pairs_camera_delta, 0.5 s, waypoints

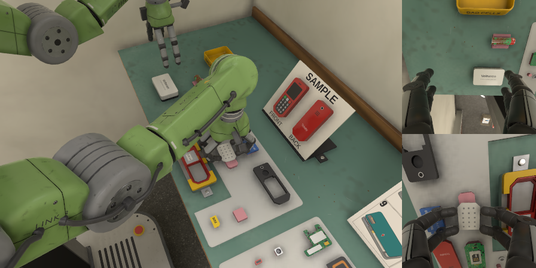R 65 47 722, 2 62 78, -95 25 -18, 37, tips 18 -26 131, 18 26 131, -18 26 131, -18 -26 131. L -114 -262 844, 1 62 79, 41 71 -57, 126, tips 18 74 147, 18 -74 147, -18 -74 147, -18 74 147. Base. Camera 605, -1 -62 -79

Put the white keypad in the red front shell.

R: position x=+0 y=+0 z=+0 rotation rx=+0.1 ry=+0.0 rz=+0.0 grip=-20 thumb thumb_x=+0 thumb_y=+4 thumb_z=+0 index index_x=+0 index_y=-5 index_z=+0 middle middle_x=+0 middle_y=-5 middle_z=+0 ring ring_x=+0 ring_y=+5 ring_z=+0 | L: position x=+0 y=+0 z=+0 rotation rx=-0.1 ry=+0.0 rz=+0.0 | base forward=+0 left=+0 turn_left=+0.0
